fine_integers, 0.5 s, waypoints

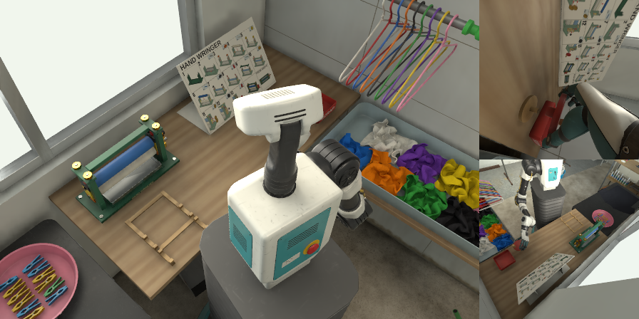R 446 -463 76, 20 -81 -56, 97 25 -1, 92, tips 16 -7 125, 22 99 125, 4 101 125, -12 91 122, -27 93 108. Base. Camera -380 344 1255, 52 -34 -78, -55 -83 0
44613,-46278,7584,13838,17901,-7455,9194,1610,-665,12457,2189,9924,12452,420,10136,12520,-1220,9084,12159,-2731,9253,10799,0,0,0

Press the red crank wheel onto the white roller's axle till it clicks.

50896,-34510,9636,16852,22818,-5050,7734,1512,3834,12437,2068,7312,12571,524,8239,12422,-1224,9067,12159,-2724,9251,10834,-10,23,7
